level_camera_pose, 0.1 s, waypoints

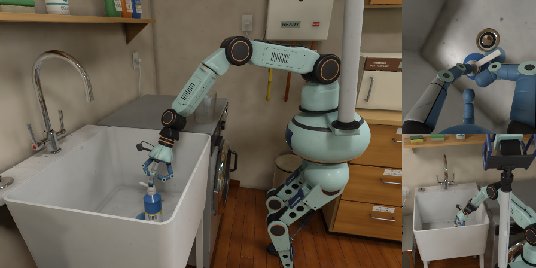R -188 549 828, -33 84 -44, 8 48 87, 10, tips 0 -1 146, 17 10 109, -16 9 108. Camera 1290, 0 39 92, 100 0 0
R453637457467584456508548587010t500500500i500500500m500500500

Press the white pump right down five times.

R453631457468584457509548587009t500500501i500499499
